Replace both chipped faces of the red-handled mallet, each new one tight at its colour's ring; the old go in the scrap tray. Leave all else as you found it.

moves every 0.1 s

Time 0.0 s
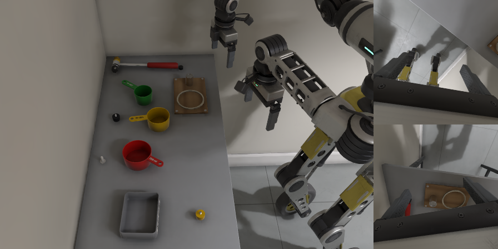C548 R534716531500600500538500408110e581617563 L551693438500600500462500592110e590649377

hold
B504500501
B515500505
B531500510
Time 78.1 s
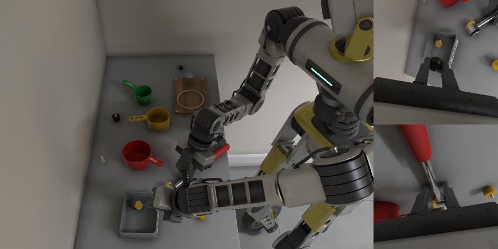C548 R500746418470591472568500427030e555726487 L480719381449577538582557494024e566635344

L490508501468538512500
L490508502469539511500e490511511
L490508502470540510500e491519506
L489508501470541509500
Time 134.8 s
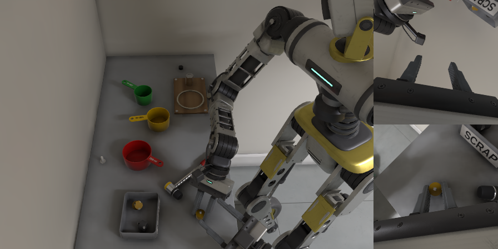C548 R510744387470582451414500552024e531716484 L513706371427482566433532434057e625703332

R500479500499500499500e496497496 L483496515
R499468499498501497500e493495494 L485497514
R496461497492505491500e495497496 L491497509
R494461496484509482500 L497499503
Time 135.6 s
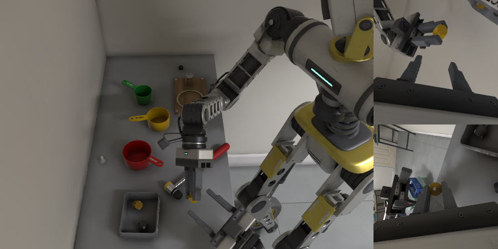C548 R504715383500560420455571554024e533718483 L508705375427482566433532433057e620704334

R488469494480509457500e508503485
R489471495483506458500
R492477496488503468500
R495485497493501480500
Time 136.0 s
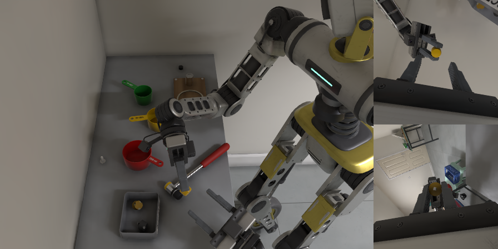C548 R500704382520535409504593537024e535718477 L508705375427483566433532433057e620704334

R498493499497501490500
hold
hold
hold
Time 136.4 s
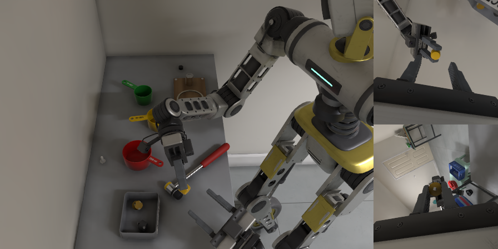C548 R500703382521533408510593535024e535718476 L508705375427482566433532433057e620704334

L496499503500500499492
L492498507500500499483
L488497512
L485497514
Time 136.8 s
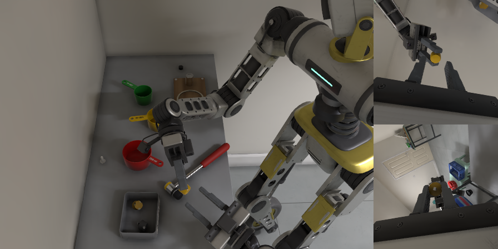C548 R500703381521533408510593536024e535718476 L504704379427483566433533434040e617704334

L484496514
L486497511
L491498508
L495499505500500499497
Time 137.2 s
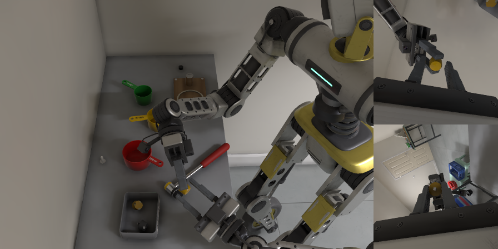C548 R500703382521533408510593536024e535718476 L499703384427483566433533434040e611705336

hold
hold
L500500500500500500497
L500500500500500500494
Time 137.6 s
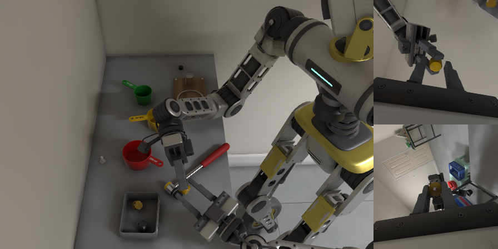C548 R500703382521533408510593536024e535718476 L499703384427484566433533434031e610705336

hold
hold
hold
L500500500500500500469
hold
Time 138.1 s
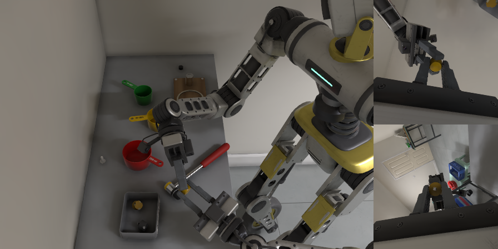C548 R500703381521533408510593536024e535718476 L499703384427484566433533434024e610705336

hold
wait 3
R500500500500500500515
hold
hold
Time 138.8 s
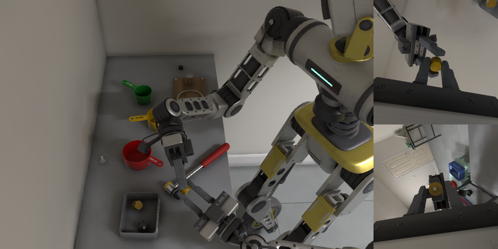C548 R500703382521533408510593536039e535718476 L499703384427484566433533434024e610705336

hold
R499499503 L501500499
R498497508 L504501497
R497497517501500502500 L507502494e507497495
R496498527503500506503 L510502491502500498500
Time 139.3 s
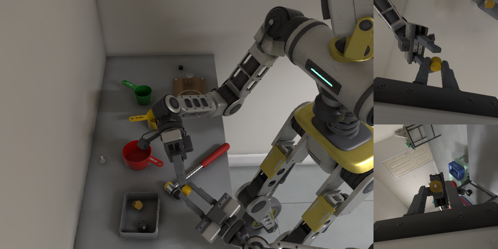C548 R499702385521534408509593536039e535718478 L500703382426484566433533433024e612704335

R497506533508500513509 L510501491508502492500
R501517534515499523500e498499531 L508501493517504482500
R505528533520498530508e499498532 L504500495525505473500
R507532532523496532500e497496532 L501499497531506467500
